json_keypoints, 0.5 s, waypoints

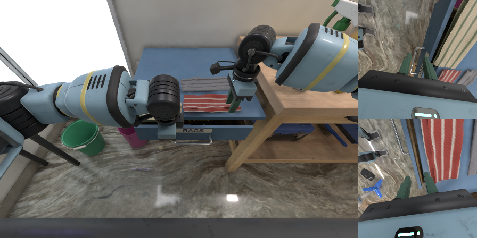R 555 -187 209, 0 1 -100, 100 0 0, 35. L 469 32 162, 20 0 -98, 98 1 20, 30. Base. Head 0 52. Camera 207 0 571, 62 0 -79, 0 -100 0
{"right": {"points": [554.8, -187.6, 329.3, 527.2, -186.9, 209.3, 582.3, -186.6, 209.3]}, "left": {"points": [445.2, 31.7, 279.3, 493.5, 32.1, 166.6, 444.4, 31.7, 156.7]}, "base": [0.0, 0.0, 0.000], "head": [0.000, 0.906]}

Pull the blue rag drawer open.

{"right": {"points": [575.8, -250.7, 329.5, 548.2, -250.1, 209.5, 603.4, -249.9, 209.5]}, "left": {"points": [456.3, -41.3, 187.9, 508.6, -41.3, 77.0, 459.9, -41.5, 65.4]}, "base": [0.3, 0.2, 0.000]}
